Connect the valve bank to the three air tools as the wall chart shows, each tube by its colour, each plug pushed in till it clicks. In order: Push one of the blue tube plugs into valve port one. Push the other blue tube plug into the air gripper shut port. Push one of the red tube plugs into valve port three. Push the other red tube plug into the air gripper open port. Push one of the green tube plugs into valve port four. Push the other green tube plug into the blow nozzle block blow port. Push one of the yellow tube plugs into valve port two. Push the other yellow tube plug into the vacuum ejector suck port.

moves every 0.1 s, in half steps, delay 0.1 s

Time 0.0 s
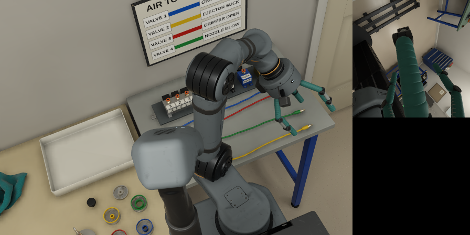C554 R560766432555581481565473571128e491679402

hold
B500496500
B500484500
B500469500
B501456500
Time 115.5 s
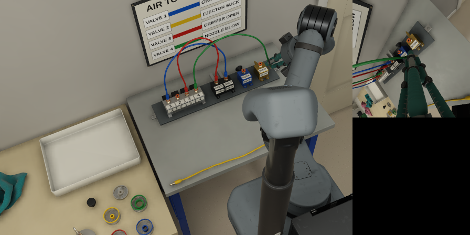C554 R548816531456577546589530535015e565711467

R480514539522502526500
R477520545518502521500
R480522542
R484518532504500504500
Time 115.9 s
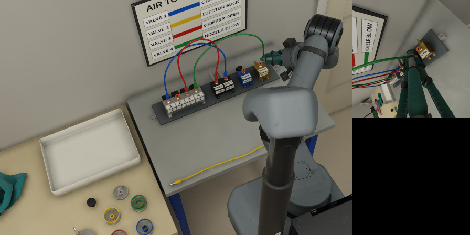C554 R544819539444559558583540540015e571725472

R489508517
R496502504
hold
hold
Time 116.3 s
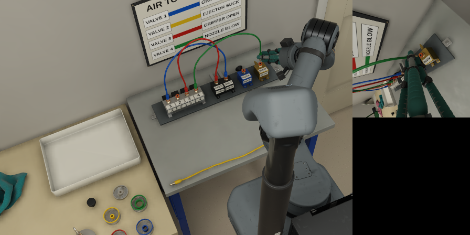C554 R542822544443557559582541540015e570729474

hold
R500504500
R503508500501500501500
R503510500501500504500
R503510500
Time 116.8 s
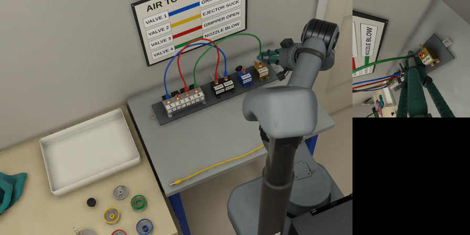C554 R542823544442557559582541540015e570730474

R501508499
R500508500
R500510500
R500512500
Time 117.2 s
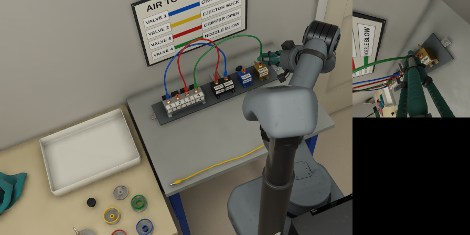C554 R542825544441555559581542541015e571733475

R500512500
R500510500
R499512499
R499516496
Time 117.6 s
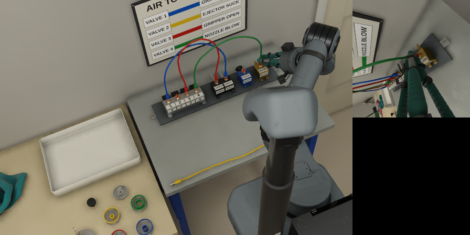C554 R542827544441555559581542541015e571735475

R499518496
R499518496
R497522494
R497526494
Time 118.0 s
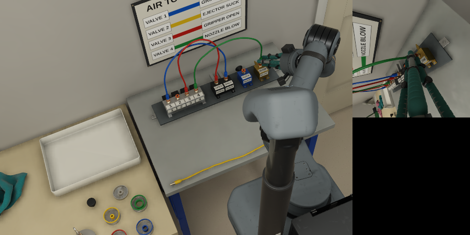C554 R542828544441554560581543541015e572737475

R497530494
R500502503500500500500
hold
R500498503499500499500
